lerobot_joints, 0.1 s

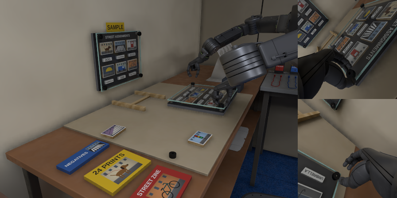R joints 94 67 -115 108 46 -58 81, 536 -345 101, 0 0 -100, 93 -36 0, 26, tips 12 20 104, 20 58 105, 5 59 105, -8 34 55, -18 33 50. L joints 72 31 -105 132 24 -77 86, 368 4 63, 0 0 -100, -90 44 0, 25, tips 12 -20 105, 20 -58 105, 5 -58 105, -8 -34 55, -18 -33 50. Torso joints 724. Base. Camera 391 951 394, 30 -90 -32, -95 -31 -2
{"right_j1.pos": 94.2, "right_j2.pos": 66.8, "right_j3.pos": -114.6, "right_j4.pos": 108.1, "right_j5.pos": 45.7, "right_j6.pos": -57.6, "right_j7.pos": 81.0, "right_grip.pos": 32, "right_thumb_x.pos": 12.1, "right_thumb_y.pos": 20.0, "right_thumb_z.pos": 104.4, "right_index_x.pos": 20.5, "right_index_y.pos": 58.2, "right_index_z.pos": 105.2, "right_middle_x.pos": 4.8, "right_middle_y.pos": 58.8, "right_middle_z.pos": 104.9, "right_ring_x.pos": -8.3, "right_ring_y.pos": 34.1, "right_ring_z.pos": 55.5, "right_little_x.pos": -17.7, "right_little_y.pos": 32.8, "right_little_z.pos": 49.8, "left_j1.pos": 72.1, "left_j2.pos": 30.8, "left_j3.pos": -105.5, "left_j4.pos": 131.6, "left_j5.pos": 24.5, "left_j6.pos": -77.4, "left_j7.pos": 85.6, "left_grip.pos": 31, "left_thumb_x.pos": 12.3, "left_thumb_y.pos": -20.1, "left_thumb_z.pos": 104.8, "left_index_x.pos": 19.7, "left_index_y.pos": -57.7, "left_index_z.pos": 105.4, "left_middle_x.pos": 5.4, "left_middle_y.pos": -57.7, "left_middle_z.pos": 105.1, "left_ring_x.pos": -8.4, "left_ring_y.pos": -33.9, "left_ring_z.pos": 55.3, "left_little_x.pos": -18.1, "left_little_y.pos": -32.9, "left_little_z.pos": 50.0, "t1.pos": 723.6, "forward.pos": 0.0, "left.pos": 0.0, "turn_left.pos": 0.0}

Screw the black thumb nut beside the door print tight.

{"right_j1.pos": 94.2, "right_j2.pos": 66.8, "right_j3.pos": -114.5, "right_j4.pos": 108.1, "right_j5.pos": 45.7, "right_j6.pos": -57.6, "right_j7.pos": 81.0, "right_grip.pos": 32, "right_thumb_x.pos": 12.2, "right_thumb_y.pos": 19.9, "right_thumb_z.pos": 104.4, "right_index_x.pos": 20.5, "right_index_y.pos": 58.2, "right_index_z.pos": 105.1, "right_middle_x.pos": 4.8, "right_middle_y.pos": 59.1, "right_middle_z.pos": 104.7, "right_ring_x.pos": -8.3, "right_ring_y.pos": 34.1, "right_ring_z.pos": 55.5, "right_little_x.pos": -17.5, "right_little_y.pos": 32.8, "right_little_z.pos": 49.8, "left_j1.pos": 73.1, "left_j2.pos": 30.3, "left_j3.pos": -107.1, "left_j4.pos": 131.1, "left_j5.pos": 24.3, "left_j6.pos": -76.7, "left_j7.pos": 86.8, "left_grip.pos": 18, "left_thumb_x.pos": 12.4, "left_thumb_y.pos": -26.2, "left_thumb_z.pos": 104.8, "left_index_x.pos": 19.4, "left_index_y.pos": -53.2, "left_index_z.pos": 105.4, "left_middle_x.pos": 5.4, "left_middle_y.pos": -53.1, "left_middle_z.pos": 105.1, "left_ring_x.pos": -8.4, "left_ring_y.pos": -33.9, "left_ring_z.pos": 55.4, "left_little_x.pos": -18.0, "left_little_y.pos": -32.9, "left_little_z.pos": 50.1, "t1.pos": 723.4, "forward.pos": 0.0, "left.pos": 0.0, "turn_left.pos": 0.0}
